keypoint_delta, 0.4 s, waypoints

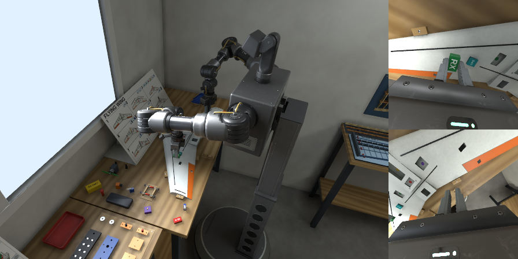R 129 945 1387, 0 100 0, 74 0 67, 12. L -57 1033 1059, 0 100 0, 17 0 99, 23. Base. Camera 1116, 3 62 78, 100 -4 0

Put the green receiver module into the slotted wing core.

R500500500 L503506602496501479500501524
